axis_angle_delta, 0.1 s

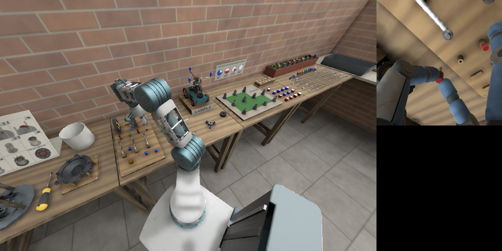R 552 -214 977, -8 -17 -98, 90 -44 1, 5, tips 0 -13 155, 97 0 156, 0 12 155, -97 0 156. Base. Head -54 46. Camera -13 98 1557, 40 -56 -72, -81 -59 0

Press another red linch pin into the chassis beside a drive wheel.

position: -3.9 -4.0 0.7; rotation: 0.05 0.93 -0.36 0.4; gripper: 0.0; thumb: 0.0 2.0 -1.2; index: 0.0 0.0 0.0; middle: 0.0 -3.0 -2.2; ring: 0.0 0.0 0.0
base: 0.0 0.0 0.0
